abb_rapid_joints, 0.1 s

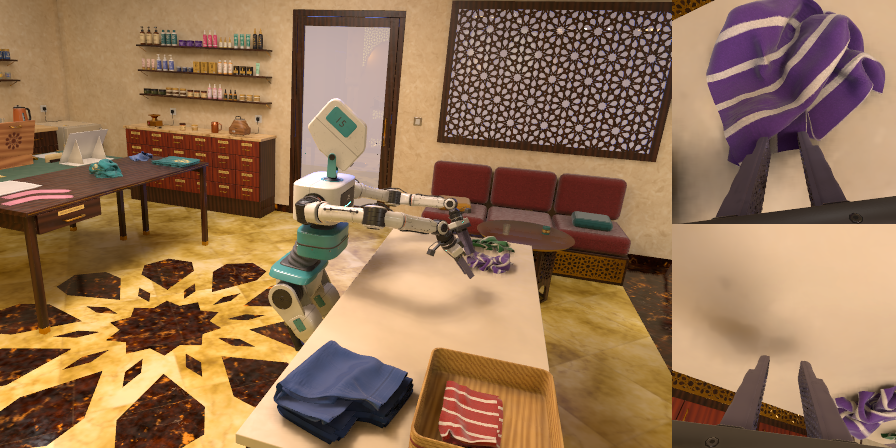R joints 99 19 -111 68 -89 40 23, 698 -41 82, 52 32 -79, -51 86 1, 34. L joints 67 47 -59 57 82 -62 -22, 688 387 27, 49 -23 -84, -42 -91 0, 33. Torso joints 288. Base. Camera 728 -2003 857, -29 91 -30, 95 31 5
T_ROB_R: MoveAbsJ [98.8,18.7,-111.1,68.4,-89.2,40.2,23.3], vmax, fine, tool0;
T_ROB_R: g_MoveTo 34.4;
T_ROB_L: MoveAbsJ [67.4,46.9,-59.1,57.0,81.7,-62.3,-22.4], vmax, fine, tool0;
T_ROB_L: g_MoveTo 32.9;
Set_torso [288.0];
Set_base [0.0,0.0,0.0];

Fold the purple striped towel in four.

T_ROB_L: MoveAbsJ [67.2,45.1,-59.2,54.3,81.4,-61.4,-23.5], vmax, fine, tool0;
Set_base [0.0,-0.1,0.0];
